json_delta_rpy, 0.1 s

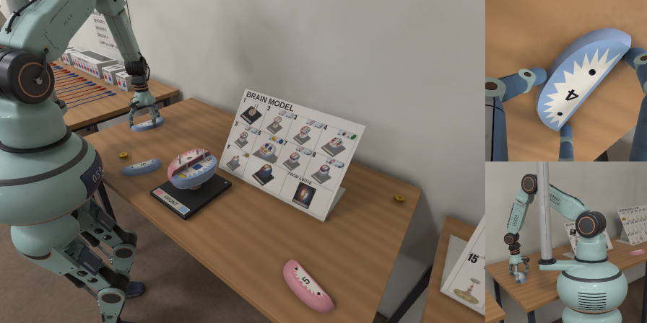R 180 445 19, 6 -8 -99, -60 79 -10, 111, tips 0 -34 146, 68 39 146, -68 39 147. Base. Camera 424 -697 598, 14 80 -58, 99 -14 4

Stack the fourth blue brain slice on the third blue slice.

{"arm": {"grip": 0.70, "thumb": {"thumb_x": 0.0, "thumb_y": 6.6, "thumb_z": 0.0}, "index": {"index_x": -1.5, "index_y": -1.0, "index_z": 0.0}, "middle": {"middle_x": 2.2, "middle_y": -1.3, "middle_z": 0.1}}}
